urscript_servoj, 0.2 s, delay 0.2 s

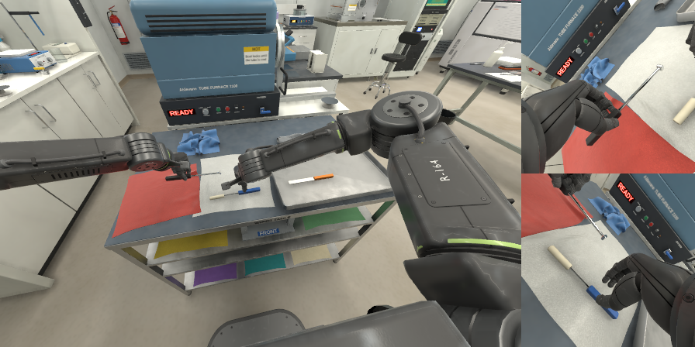R joints 102 25 -117 109 51 -58 89, 523 -27 40, 1 0 -100, 98 21 1, 22, tips 12 22 105, 18 57 106, 3 57 105, -11 57 102, -23 59 92. L joints 110 42 -123 106 63 -47 67, 571 153 82, 0 0 -100, -98 19 0, 8, tips 13 -27 105, 18 -49 106, 3 -47 105, -10 -45 102, -23 -44 92. Torso joints 613. Base. Camera 133 -15 504, 68 -13 -72, -19 -98 0
servoj([1.7723, 0.4378, -2.0504, 1.9036, 0.8899, -1.0143, 1.5602]) # right
rq_move(184) # right
set_thumb([0.012, 0.022, 0.105]) # right
set_index([0.018, 0.057, 0.106]) # right
set_middle([0.003, 0.057, 0.105]) # right
set_ring([-0.011, 0.057, 0.102]) # right
set_little([-0.023, 0.059, 0.092]) # right
servoj([1.9268, 0.7380, -2.1414, 1.8523, 1.0982, -0.8244, 1.1770]) # left
rq_move(229) # left
set_thumb([0.013, -0.027, 0.105]) # left
set_index([0.018, -0.049, 0.106]) # left
set_middle([0.003, -0.047, 0.105]) # left
set_ring([-0.010, -0.045, 0.102]) # left
set_little([-0.023, -0.044, 0.092]) # left
set_torso([0.613])
set_base([0.000, 0.000, 0.0000])

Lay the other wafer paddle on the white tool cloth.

servoj([1.8663, 0.6595, -2.1104, 1.9945, 0.9309, -0.9309, 1.4201]) # right
rq_move(172) # right
set_thumb([0.012, 0.020, 0.105]) # right
set_index([0.018, 0.059, 0.106]) # right
set_middle([0.003, 0.059, 0.105]) # right
set_ring([-0.011, 0.059, 0.102]) # right
set_little([-0.023, 0.061, 0.092]) # right
servoj([1.8887, 0.6360, -2.1326, 1.8220, 1.0557, -0.8385, 1.2767]) # left
rq_move(255) # left
set_thumb([0.013, -0.041, 0.100]) # left
set_index([0.017, -0.039, 0.102]) # left
set_middle([0.003, -0.044, 0.104]) # left
set_ring([-0.010, -0.043, 0.102]) # left
set_torso([0.615])
set_base([0.000, 0.000, -0.0001])
